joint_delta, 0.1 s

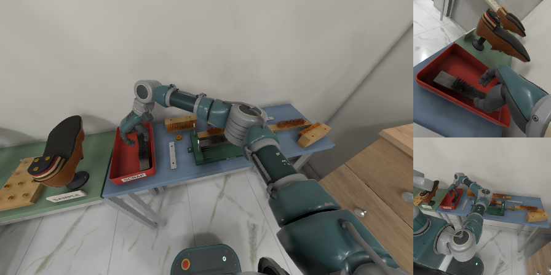R joints 82 0 -80 64 102 -68 -42, 528 228 866, 0 -1 -100, -20 98 -1, 37, tips 15 21 124, 23 73 126, 7 73 125, -10 40 65, -21 39 59. Torso joints 579. Base. Camera 133 -9 1299, 66 -7 -75, -11 -99 0

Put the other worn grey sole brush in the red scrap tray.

R525540506557495502570501t500500500i500500500m500501500r500500500l500500500 B500500500
